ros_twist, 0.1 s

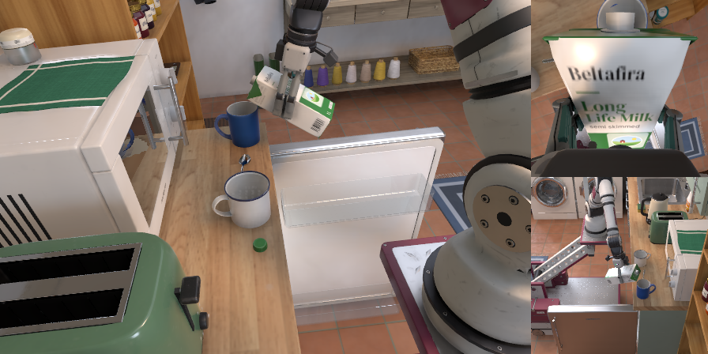R 426 -526 1031, 22 -7 -97, -33 -94 -1, 87. Camera 509 240 1421, -2 -78 -62, -99 8 -7

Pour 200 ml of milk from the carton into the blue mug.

twist: {linear: {x: 0.009, y: -0.003, z: -0.024}, angular: {x: 0.14, y: 0.40, z: 0.00}}
gripper: {position: 0.076}
